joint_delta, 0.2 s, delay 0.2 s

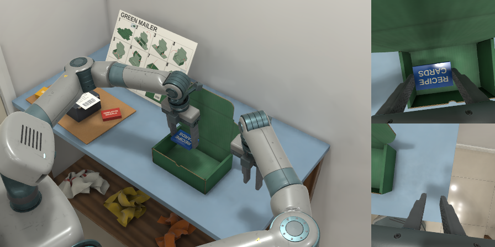R joints 102 32 -92 96 94 -88 53, 657 -148 164, 14 2 -99, 20 -98 1, 32. L joints 89 34 -82 99 82 -96 76, 653 173 109, 14 3 -99, 20 -98 0, 84. Torso joints 569. Base. Camera -82 -721 1237, 47 57 -67, 77 -64 0

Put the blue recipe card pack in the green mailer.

L446502481497449543494497 B500500500
